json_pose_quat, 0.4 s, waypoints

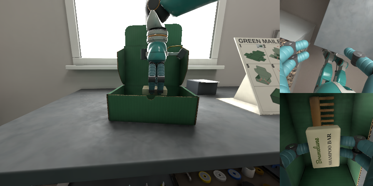R 539 -9 72, -1 0 -100, -100 3 1, 45, tips 0 -34 132, 12 28 131, -12 28 130. L 354 362 192, 8 0 -100, 50 -86 4, 64, tips 0 41 140, 12 -40 142, -12 -40 141. Base. Camera 190 9 153, 97 9 -23, 9 -100 0
{"right": {"position": [0.539, -0.009, 0.072], "rotation": [0.004, 0.697, -0.717, -0.002], "gripper": 0.045, "thumb": [0.000, -0.034, 0.132], "index": [0.012, 0.028, 0.131], "middle": [-0.012, 0.028, 0.130]}, "left": {"position": [0.354, 0.362, 0.192], "rotation": [0.009, 0.965, 0.260, 0.041], "gripper": 0.064, "thumb": [0.000, 0.041, 0.140], "index": [0.012, -0.040, 0.142], "middle": [-0.012, -0.040, 0.141]}, "base": [0.000, 0.000, 0.000]}

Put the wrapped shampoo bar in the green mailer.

{"right": {"position": [0.544, -0.016, 0.018], "rotation": [0.000, 0.697, -0.717, 0.000], "gripper": 0.031, "thumb": [0.000, -0.034, 0.133]}, "left": {"rotation": [0.010, 0.965, 0.260, 0.041], "middle": [-0.012, -0.041, 0.142]}}
